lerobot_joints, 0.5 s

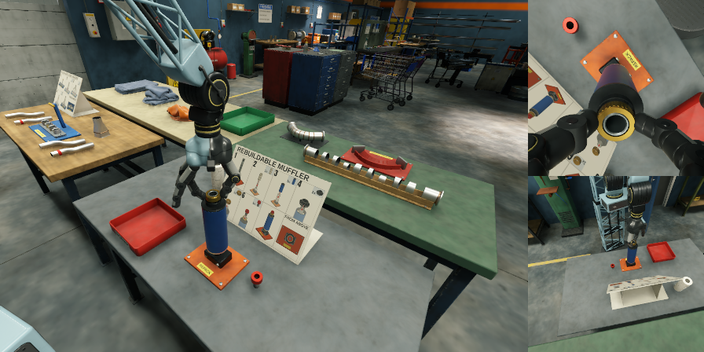R joints 12 23 0 120 0 37 -135, 592 -116 290, 0 0 -100, -54 84 0, 34, tips 0 -30 175, 30 95 176, 0 27 178, -30 94 176. Torso joints 585. Base. Camera 136 -439 702, 79 30 -54, 38 -92 4
{"j1.pos": 11.9, "j2.pos": 22.8, "j3.pos": -0.4, "j4.pos": 120.1, "j5.pos": 0.4, "j6.pos": 37.3, "j7.pos": -135.1, "grip.pos": 22, "thumb_x.pos": 0.0, "thumb_y.pos": -29.7, "thumb_z.pos": 175.4, "index_x.pos": 30.3, "index_y.pos": 95.0, "index_z.pos": 176.0, "middle_x.pos": 0.0, "middle_y.pos": 27.4, "middle_z.pos": 177.8, "ring_x.pos": -30.3, "ring_y.pos": 94.1, "ring_z.pos": 176.0, "t1.pos": 584.6, "forward.pos": 0.0, "left.pos": 0.0, "turn_left.pos": 0.0}

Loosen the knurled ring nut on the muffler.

{"j1.pos": 14.8, "j2.pos": 22.8, "j3.pos": 3.1, "j4.pos": 120.1, "j5.pos": -2.2, "j6.pos": 37.3, "j7.pos": -149.0, "grip.pos": 25, "thumb_x.pos": 0.0, "thumb_y.pos": -32.2, "thumb_z.pos": 175.4, "index_x.pos": 30.3, "index_y.pos": 94.7, "index_z.pos": 176.1, "middle_x.pos": 0.0, "middle_y.pos": 29.7, "middle_z.pos": 177.2, "ring_x.pos": -30.3, "ring_y.pos": 94.2, "ring_z.pos": 175.9, "t1.pos": 584.9, "forward.pos": -0.2, "left.pos": 0.0, "turn_left.pos": 0.0}
